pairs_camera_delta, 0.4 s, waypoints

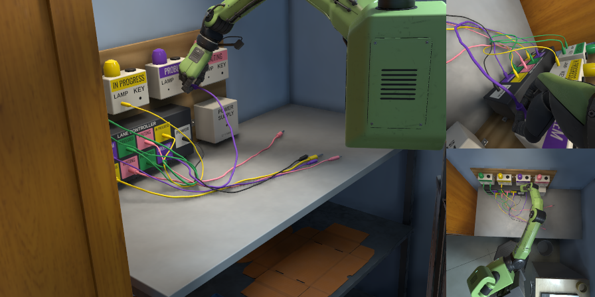R -92 -180 1638, -15 59 79, -60 58 -55, 3, tips 18 33 106, 18 59 108, 6 45 62, -11 43 55. Base. Camera 1455, -6 -93 -36

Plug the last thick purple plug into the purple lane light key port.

position x=-9 y=-3 z=+9 rotation rx=+2.2 ry=+0.8 rz=-1.8 grip=-3 thumb thumb_x=-1 thumb_y=+10 thumb_z=-5 index index_x=+3 index_y=-13 index_z=-7 middle middle_x=+0 middle_y=+0 middle_z=+1 ring ring_x=+1 ring_y=+0 ring_z=+1 | base forward=+0 left=+0 turn_left=+0.0
